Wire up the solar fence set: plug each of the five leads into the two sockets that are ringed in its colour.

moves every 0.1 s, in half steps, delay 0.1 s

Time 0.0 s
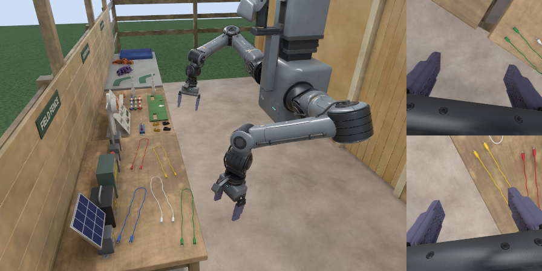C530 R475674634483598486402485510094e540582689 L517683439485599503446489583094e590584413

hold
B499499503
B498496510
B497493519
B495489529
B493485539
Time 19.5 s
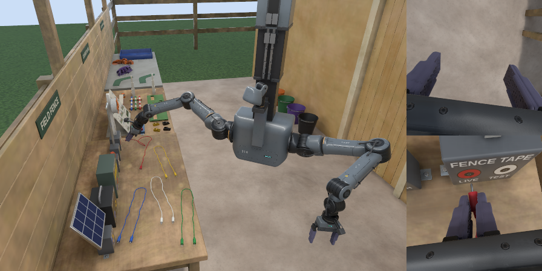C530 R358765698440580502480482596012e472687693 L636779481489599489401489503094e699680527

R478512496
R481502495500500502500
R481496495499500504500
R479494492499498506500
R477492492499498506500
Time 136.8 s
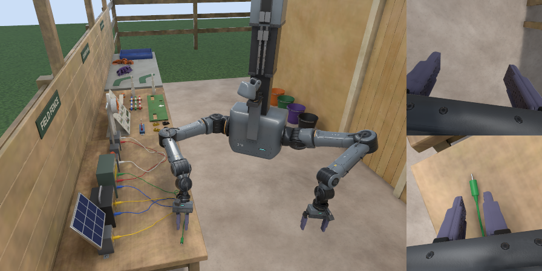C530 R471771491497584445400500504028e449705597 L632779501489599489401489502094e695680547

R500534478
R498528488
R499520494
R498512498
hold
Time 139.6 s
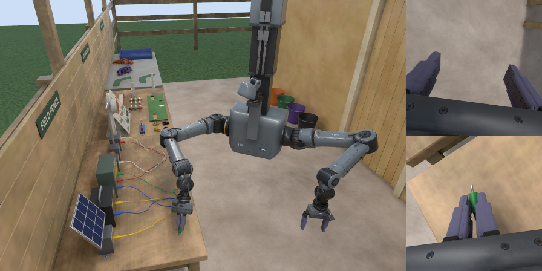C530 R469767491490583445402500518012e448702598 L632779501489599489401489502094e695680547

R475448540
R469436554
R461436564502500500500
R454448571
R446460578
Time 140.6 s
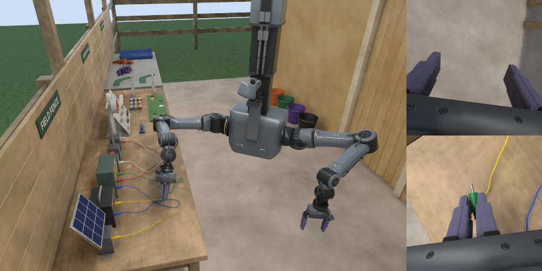C530 R443747528489583446402500519012e434697639 L632779501489599489401489502094e695680547

R437504585500510500500
R439506585500514500500
R439502587500520500500
R439502589500524498500
R440504589500526498500
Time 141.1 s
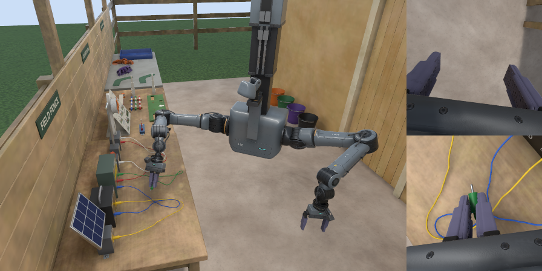C530 R428748549483583447405500530012e434700658 L632779501489599489401489502094e695679547

R444506592500528500500
R446506592500528500500
R448504595500528498500
R450504595500528498500
R452506595500528500500e532516564
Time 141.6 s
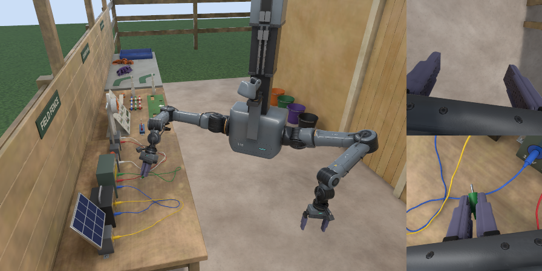C530 R410749577470583453417501556012e441704683 L632779501489599489401489502094e695679547

R455506598500526500500e535518559
R459506601500526500500e538504563
R461506601500528500500e540488561
R463508601500528500500e545476558 Le496498497
R465506602500528500500e546482554
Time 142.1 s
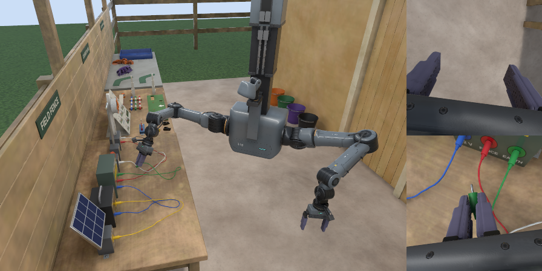C530 R398751605459583463435502576012e452703700 L632779501489599489401489502094e695679547

R466506604500528500500
R469508602500528500500
R470510605500528500500
R468508604500528500500
R469506602500528500500e536504528
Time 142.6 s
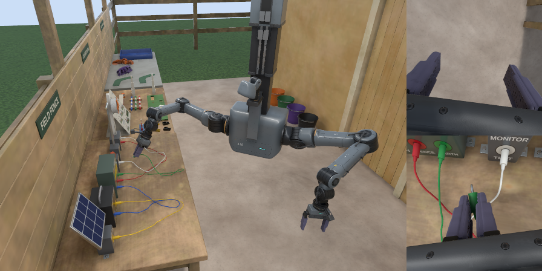C530 R388753634451583475457502590012e465702712 L632779501489599489401489502094e695679547

R469508602500526500500e536506526
R465512602500522500500e535506524
R456522592500518500500e520504513
R445532574500514500500e502506502
R441542549500508500500
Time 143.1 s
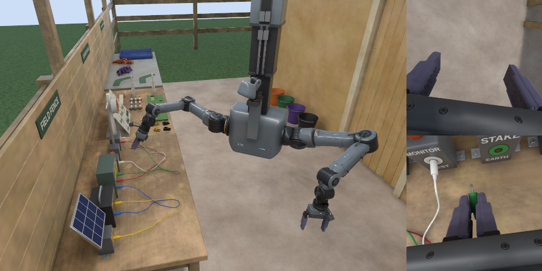C530 R377758661447583485478503597012e471703717 L632779501489599489401489502094e695679547

R443544525
R456538509
R469526501
R484512497
hold
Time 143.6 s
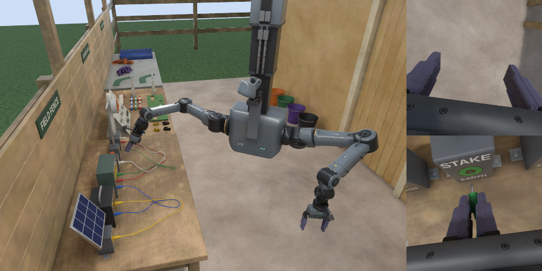C530 R365767666446583486480503598012e466704713 L632779501489599489401489502094e695679547

R500500498
hold
R498500500
R490500498
R482500497
R478498496
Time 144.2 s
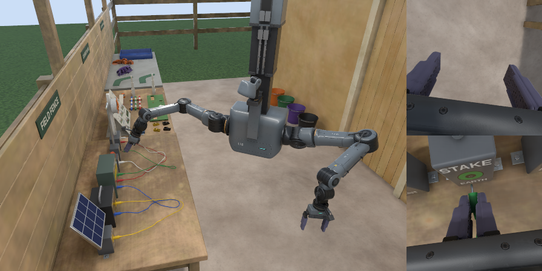C530 R363767665446583486480503598012e464704712 L632779501489599489401489502094e695679547

R480498497500502502500
R483496495
R481494495499500504500
R477490494497500506500e493506495
R475488492497500508500e497510495
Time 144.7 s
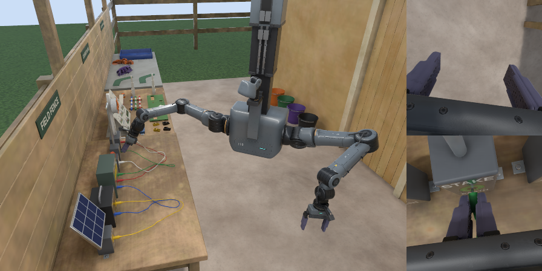C530 R359767665446583486480503598012e461704709 L633779501489599489401489502094e695679547

R469486491
R463486490
hold
hold
hold
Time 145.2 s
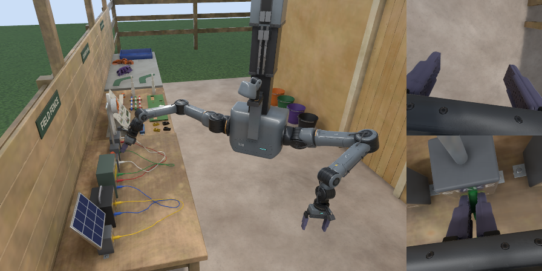C530 R358767664446583486480503598012e460704708 L633778501489599489401490502094e695679547

R481490495499500508500
R488494496499500504500
R496498499500500500500
R502502500
R504502501500500500500
hold
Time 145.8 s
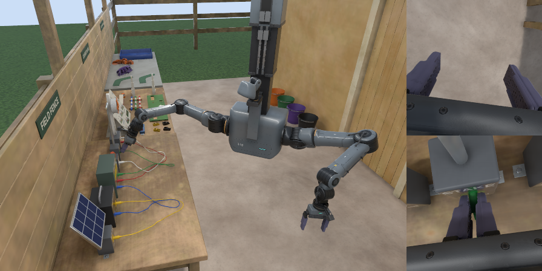C530 R358767664446583487480503598012e460704709 L632779501489599489401489502094e695679547

hold
R504502501500498498516
hold
hold
hold
R502498500
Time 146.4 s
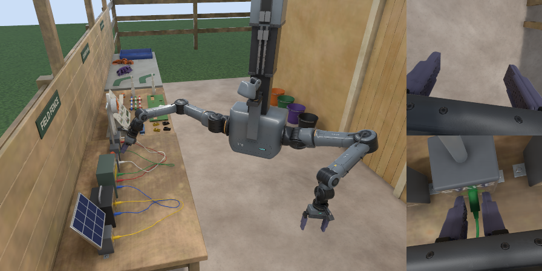C530 R358767665447584486480503598028e460704709 L632779501489599489401489502094e695679547

R510486502
R522472504
R533456508
R543444509e529496523
R555434511e534498526
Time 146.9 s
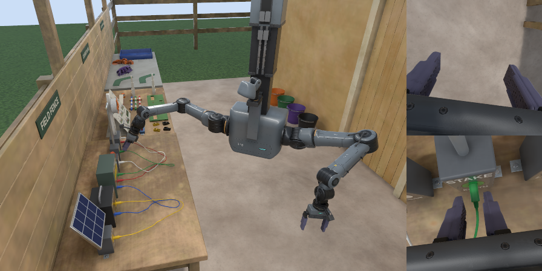C530 R364760666447584486480503598028e466702713 L632779501489599489401489502094e695679547

R565430513502502500500e544484530
R571432514504500501500e552456531
R575434514e558436528
R571436512502500498500e555446523
R565444511e552458519
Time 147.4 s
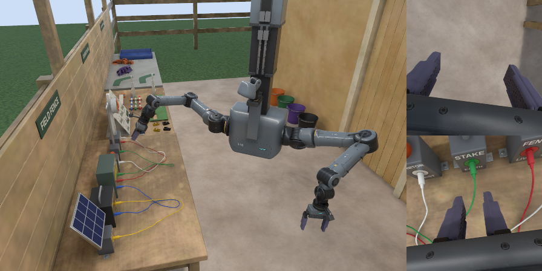C530 R383741670446583489480500598028e480692721 L632779501489599489401489502094e695679547

R549458508500500500500e545458512
R534474506e533470508
R518488503
hold
hold
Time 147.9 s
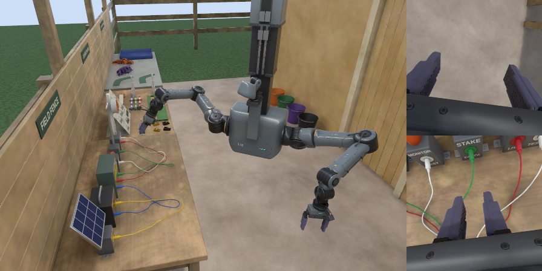C530 R393733672446583489480500598028e487686723 L632779501489599489401489502094e695679547

R498500500
hold
hold
hold
hold
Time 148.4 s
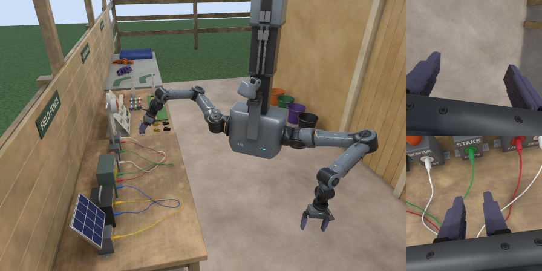C530 R393733672446583489480500598028e487686723 L632779501489599489401489502094e695679547

hold
hold
hold
hold
hold
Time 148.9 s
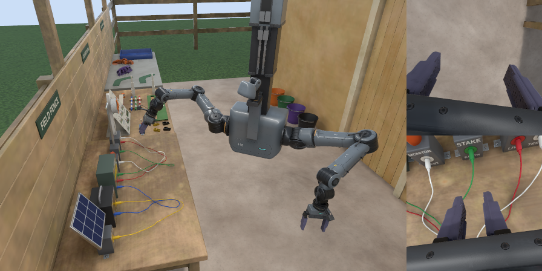C530 R393733672446584489480500598028e487686723 L632779501489599489401489502094e695679547

done
